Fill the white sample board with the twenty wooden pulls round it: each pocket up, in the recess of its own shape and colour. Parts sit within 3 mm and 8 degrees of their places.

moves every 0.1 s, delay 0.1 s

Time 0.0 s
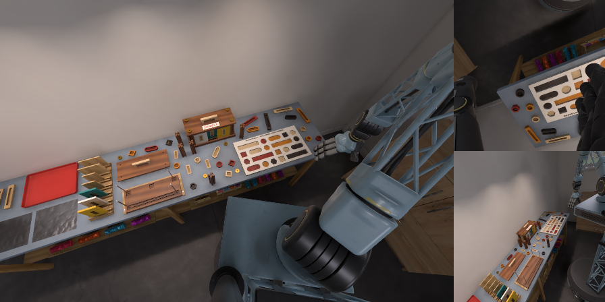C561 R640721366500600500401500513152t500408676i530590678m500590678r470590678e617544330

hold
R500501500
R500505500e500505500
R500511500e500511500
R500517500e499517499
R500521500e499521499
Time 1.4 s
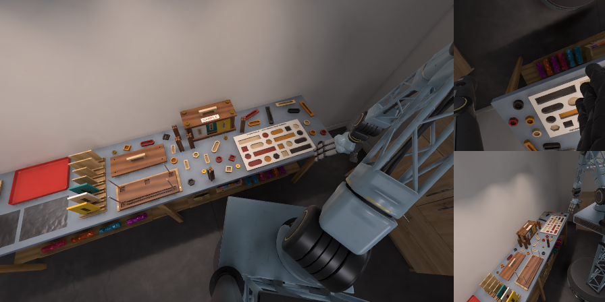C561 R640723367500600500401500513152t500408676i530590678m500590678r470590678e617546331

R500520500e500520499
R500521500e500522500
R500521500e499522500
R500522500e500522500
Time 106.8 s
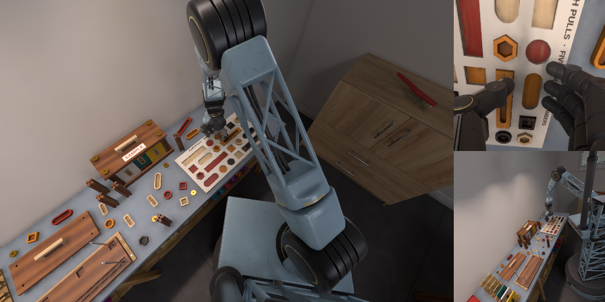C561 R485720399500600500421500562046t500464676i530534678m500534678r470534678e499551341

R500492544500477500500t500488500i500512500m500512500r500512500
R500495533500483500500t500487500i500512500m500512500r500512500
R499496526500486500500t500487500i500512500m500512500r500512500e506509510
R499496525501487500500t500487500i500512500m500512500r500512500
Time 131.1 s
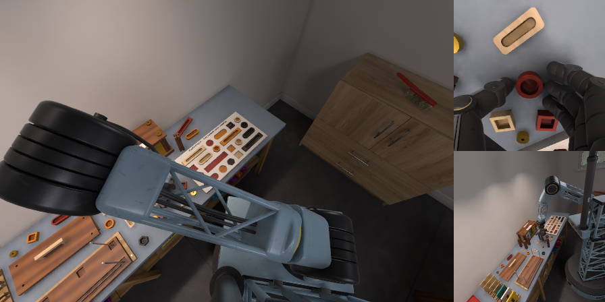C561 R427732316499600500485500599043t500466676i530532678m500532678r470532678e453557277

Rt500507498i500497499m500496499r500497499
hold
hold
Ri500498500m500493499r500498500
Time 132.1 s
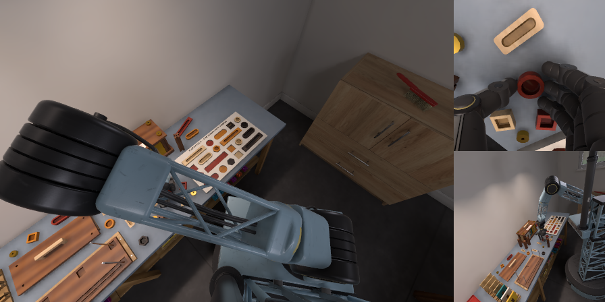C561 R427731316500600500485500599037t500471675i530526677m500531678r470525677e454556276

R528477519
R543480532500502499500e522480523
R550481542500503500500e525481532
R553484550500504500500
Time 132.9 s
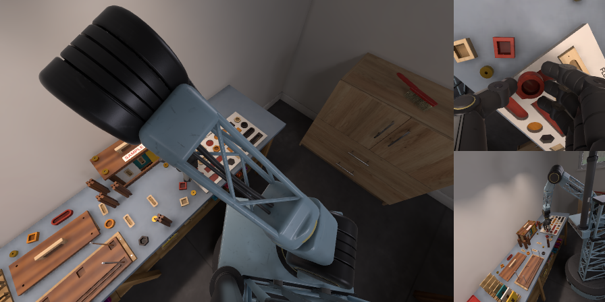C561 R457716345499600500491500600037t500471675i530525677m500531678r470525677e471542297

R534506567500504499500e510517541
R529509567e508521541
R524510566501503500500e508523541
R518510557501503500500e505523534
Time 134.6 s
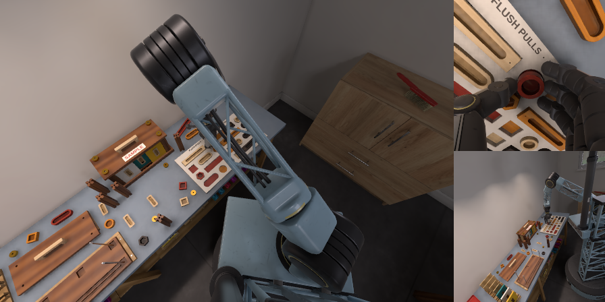C561 R475727391500600500498500600037t500471675i530525677m500531678r470525677e476560328

hold
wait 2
R500499501t500503500m500496499
R499499501500500501500t500501500m500499500
Rt500499500i500501500m500501500r500501500
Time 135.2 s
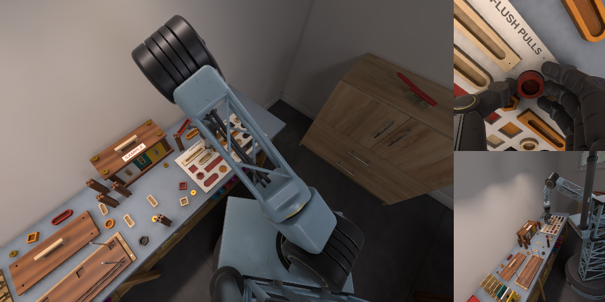C561 R475727391500600500498500600037t500470675i530525677m500531678r470525677e476560329

R500500500500500500500
Rt500499500i500502500m500501500r500502500
R500499500t500498500i500502500m500501500r500502500
Rt500494500i500506500m500505500r500506500
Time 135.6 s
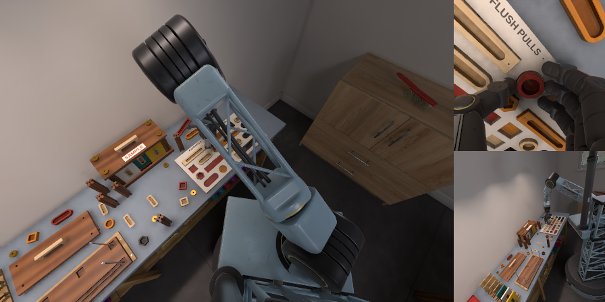C561 R475727391500600500498500600040t500469676i530526677m500533679r470525677e477560329

Ri500507501r500508501
Rm500502500
Ri500504500m500499499
Ri500502500r500502500
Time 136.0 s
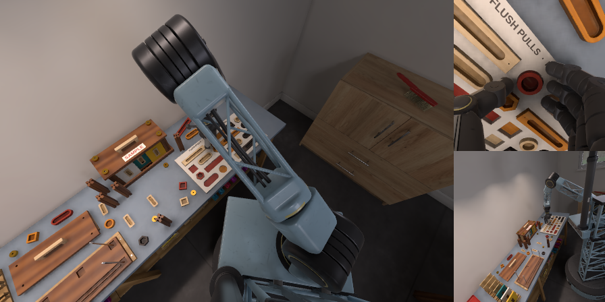C561 R475727391500600500498500600050t500464676i530532678m500537679r470532678e477560329

R500495500t500501500i500501500m500497500r500500499
R500486500500501500500i500499500m500498500r500500499
R499480501500504500500i500499500
R497482502500510500500
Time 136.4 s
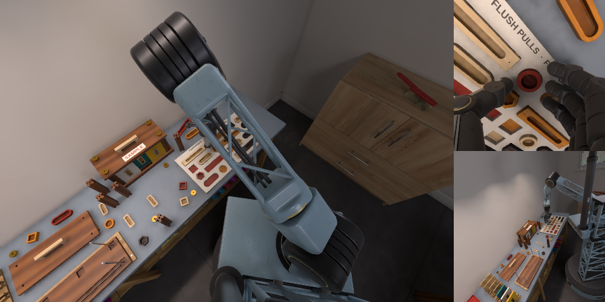C561 R475724391500600500499500600047t500464676i530534678m500534678r470533677e477558328

R494486504500518500500r500500501
R490487506500526500500
R488487507500531500500e479507482
R487487508500533500500e478510482
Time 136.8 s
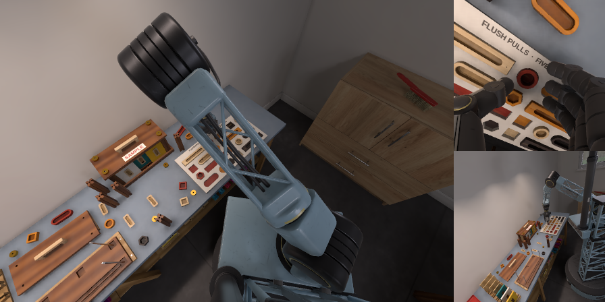C561 R472718393500600500527500596046t500464676i530533678m500534678r470534678e474556322

R487487508500534500500e480510483
R487487509500534500500e482510484
R488487508500534500500
R487487508500534500500
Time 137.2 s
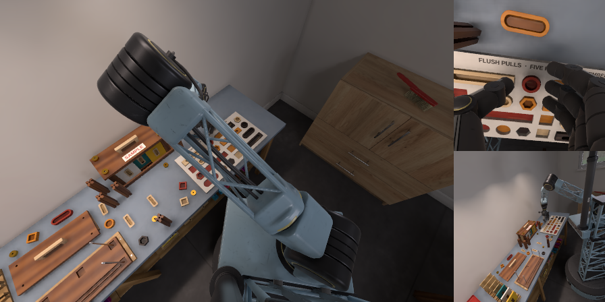C561 R466712396500600500568500574046t500464676i530533678m500534678r470534678e466560315

R487489508500535500500
R487492508500535500500
R488499508500534500500e483519492
R487506508500534500500e483523494
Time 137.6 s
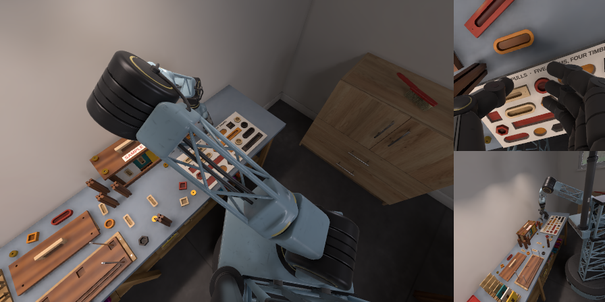C561 R461708400500600500594500533046t500464676i530533678m500534678r470534678e460564311

R487512509500534500500e484526497
R487515509501534501500e485527499
R488515508501534501500
R488515508500535500500
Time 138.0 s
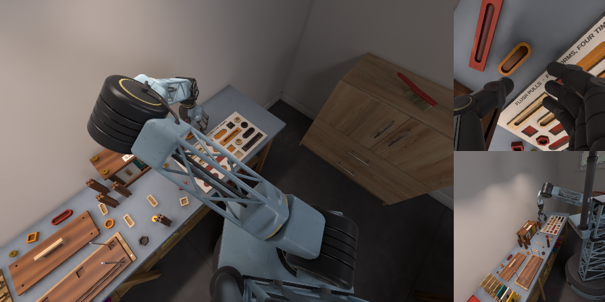C561 R456713403500600500599500487046t500464676i530533678m500534678r470533678e454575309

R488515508500534500500
R488516508500533500500
R489513507501530500500e490524498
R491511506501525501500e492521499
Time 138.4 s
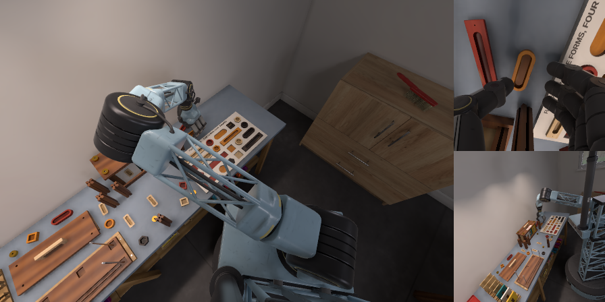C561 R451719406501600500582499443046t500464676i530533678m500534678r470533678e449585309

R493511504500517501500
R497512502500509501500
R500511501500503500500
hold
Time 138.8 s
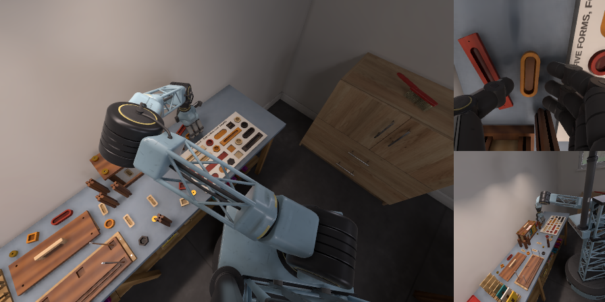C561 R448724407500600500568500427046t500464676i530533678m500534678r470533678e447592309

hold
hold
hold
R500505500
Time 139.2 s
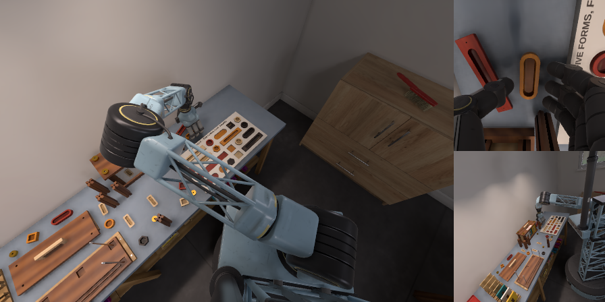C561 R449725408500600500568500427046t500464676i530533678m500534678r470533678e447593310

R500510500
R501514500
R500514500
R501512500
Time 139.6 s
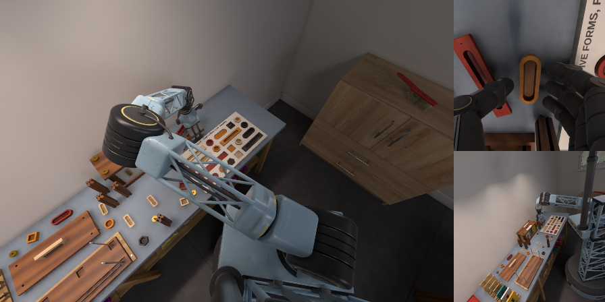C561 R449729408500600500568500427046t500464676i530533678m500534678r470533678e447595311

R500508500
R501504500
R500501500
hold
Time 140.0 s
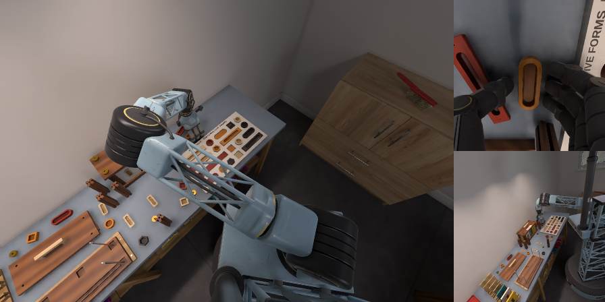C561 R449732408500600500568500427046t500464676i530533678m500534678r470533678e447597312

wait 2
Rt500503500i500497500m500496500r500496500
Rt500505500i500495500m500495500r500494500
Rm500495500
Rt500505500i500495500m500495500r500494500
Rt500505500i500495500m500495500r500494500
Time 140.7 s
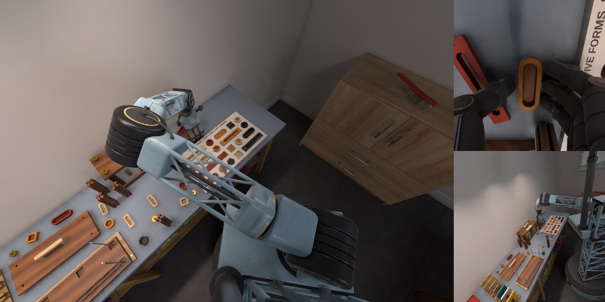C561 R449732408500600500568500427039t500468676i530530678m500530678r470529678e447597312

Rt500505500m500495500r500494500
Rt500505500i500496500m500495500r500494500
Rt500499500i500501500m500495500r500499500
Rt500503499i500499500m500499500r500498499
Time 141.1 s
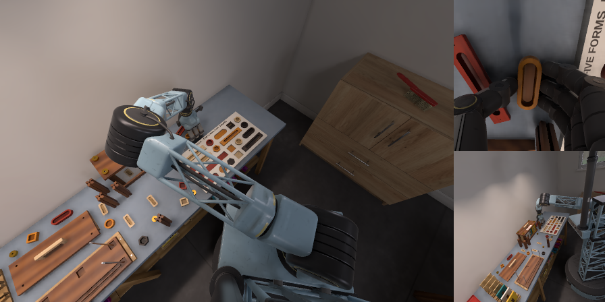C561 R449732408500600500568500427030t500471676i530526678m500525679r470524679e447597312

Rt500507498i500497499m500498499r500496498
Rt500511497i500495499m500497498r500495498
Rm500496498r500495498
R501494500t500511497i500495499m500495499r500494499
R501484500t500510497m500495499e500490495
R508477500e502484495
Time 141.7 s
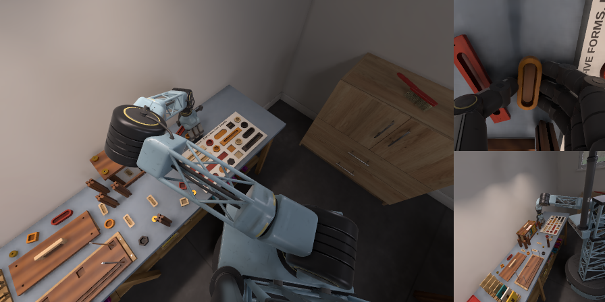C561 R449731408500600500568500427029t500472676i530525678m500525678r470524678e447597312

R521477499500499500500r500494498e504481496
R539481498e509478503
R554483499500498500500e513475508
R564488498500498500500e517477515
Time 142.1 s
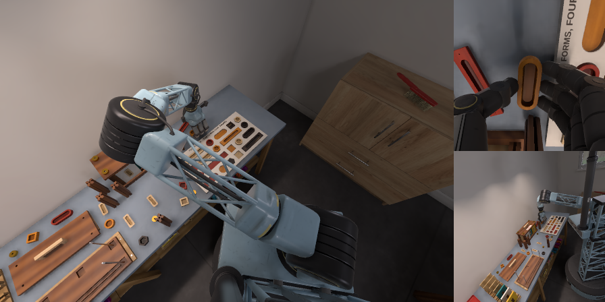C561 R459722407500600500569500428029t500472676i530525678m500525678r470523678e449589311

R568495498500498500500e518481518
R560501498500498500500e517488520
R548505499
R531509499499499499500
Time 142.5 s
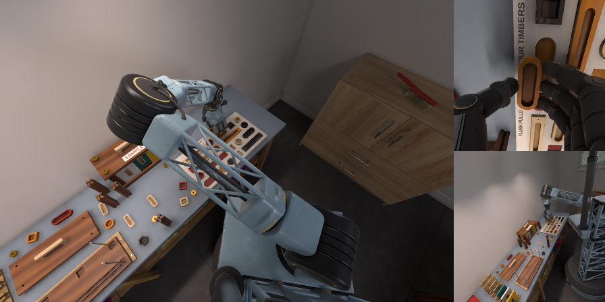C561 R484721407499600501571501430029t500472676i530525678m500525678r470523678e455581318

R515513499
R504512499
R500506500
hold
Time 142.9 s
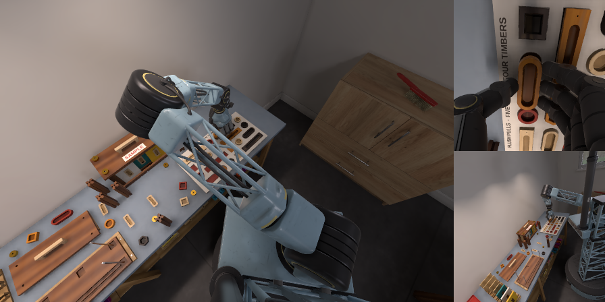C561 R490725407500600500572500430029t500472676i530525678m500525678r470523678e458582323

hold
R502503500500498500500
R503505500500497500500
R503506500500497500500
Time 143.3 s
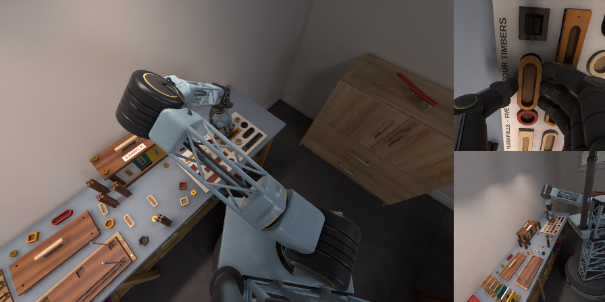C561 R490726407500600500573500432029t500472676i530525678m500525678r470523678e458583323

R501505499
R500503499
hold
hold
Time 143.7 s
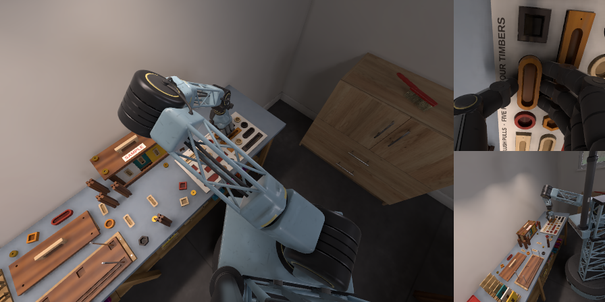C561 R490727407500600500574500433029t500472676i530525678m500525678r470523678e458584324

hold
hold
R499500499
hold
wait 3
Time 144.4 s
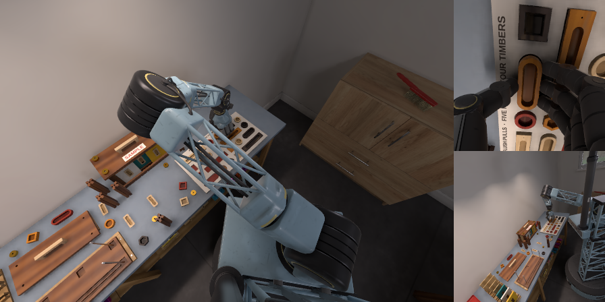C561 R490728407500600500574500433029t500472676i530525678m500525678r470523678e458583324

hold
Rt500505498i500497499m500497499r500497499
R501499500501500499500t500500501i500499500m500499500r500499500
Rt500499500i500501500m500501500r500501500
R500500500500500500500
Rt500500499i500502500m500502500r500502500
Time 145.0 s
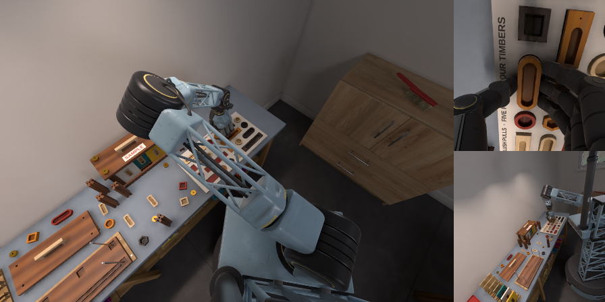C561 R490727407501600501574500433031t500470677i530526678m500525678r470524679e458583323

Rt500499500i500502500m500502500
R500499500t500495500i500505500m500505500r500505500
Ri500504500m500504500
Rt500497500i500502500r500505500
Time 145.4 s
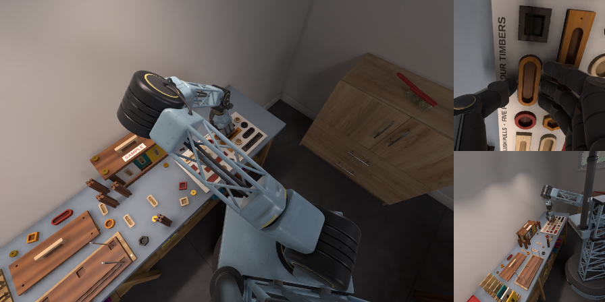C561 R490727407500600500574500433037t500469676i530529678m500529678r470527679e458584324

hold
hold
R500490500t500499500i500502500m500503500r500503500e499496496
R497481500e499491492
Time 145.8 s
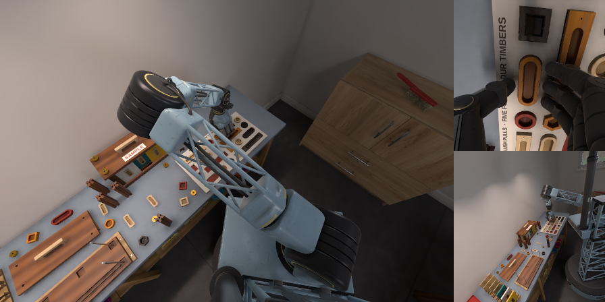C561 R490727407500600500574500433041t500467676i530531678m500530678r470531679e458583323

R485479502500497500500e497491489
R470484505500495500500e493496487
R452488508500491500500e489503485
R440491509500489500500e487508485
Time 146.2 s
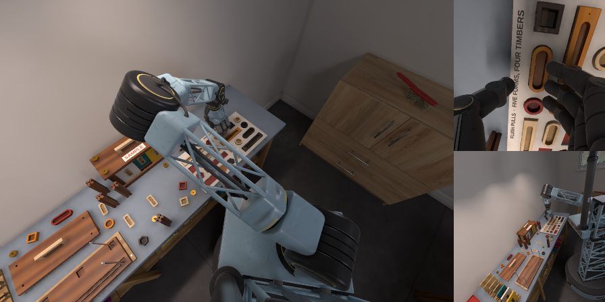C561 R482720408500600500577500436044t500466676i530533678m500533679r470533679e457580319

R434495510500488500500e487513487
R432499511500488500500e488516491
R433504511500487501500e489521495
R436508510500488501500e491524500
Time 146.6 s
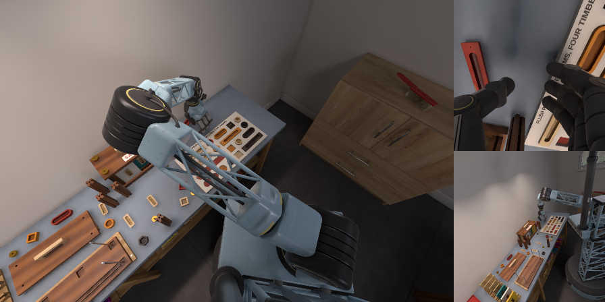C561 R456718412501600500587499450044t500466676i530533678m500533679r470533679e452585314

R447510508500490501500e493523501
R459510506501493501500
R476511504501495501500
R489512502
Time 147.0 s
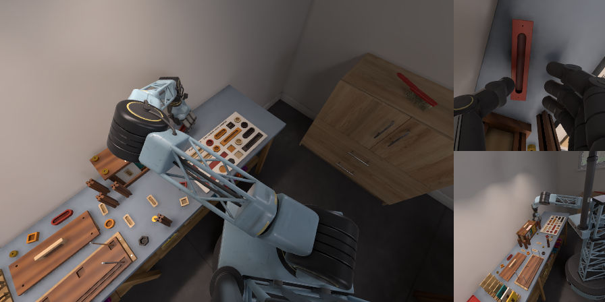C561 R436722415501600500592499462044t500466676i530533678m500533679r470533679e449595314

R498509501
hold
hold
R501504500
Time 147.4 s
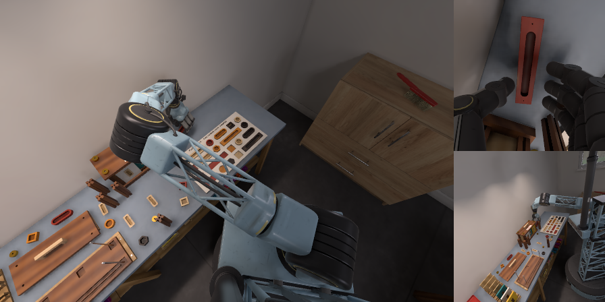C561 R434725415500600500593500463044t500466676i530533678m500533679r470533679e448598315

R501510501500500501500
R500514500
R500514501
R500512500
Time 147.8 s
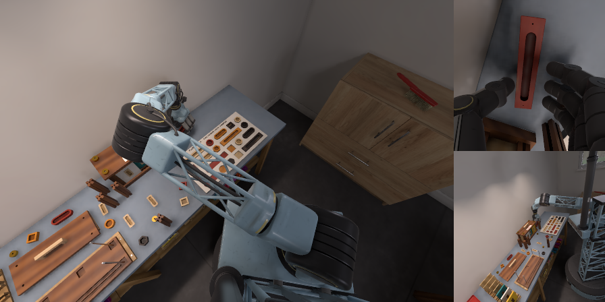C561 R434729415499600500593501463044t500466676i530533678m500533679r470533679e448599316

R501508500
R500504499
hold
R500500500
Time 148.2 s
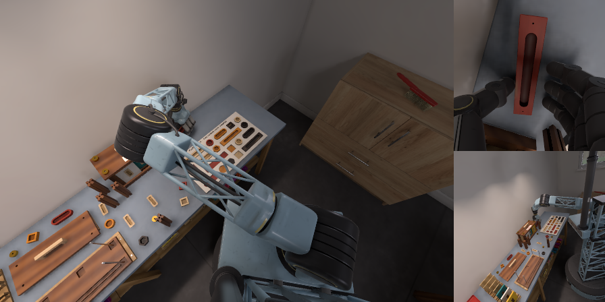C561 R434732415499600500593501463044t500466676i530533678m500533679r470533679e448601317

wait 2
Rt500504500i500496500m500495500r500495500
Rt500506500i500494500m500494500r500494500
Rr500494500
Rt500506500i500494500m500494500r500494500
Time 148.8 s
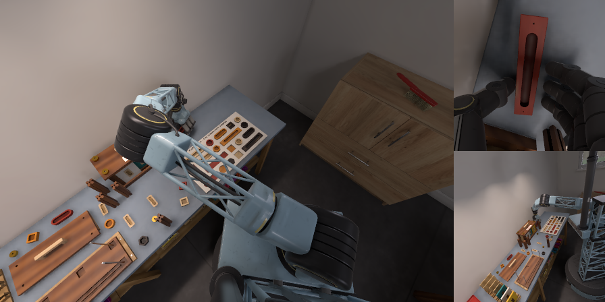C561 R434732415499600500593501463039t500468676i530530678m500530679r470530679e448602317

Rt500506500i500494500m500494500r500494500
Rt500506500i500494500m500494500r500494500
Rt500501499i500499499m500499499r500494499
Rt500504499i500497499m500498499r500498499
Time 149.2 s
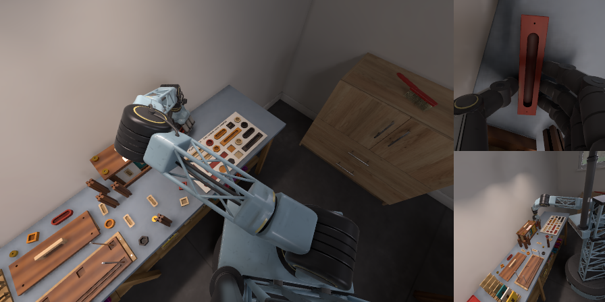C561 R434732415499600500593501463029t500472677i530525679m500525679r470524679e448601317

Rt500508497i500496498m500496498r500497498
Rt500512496i500494498m500494498r500496498
R501494500t500512496
R501484500r500495499e499493496
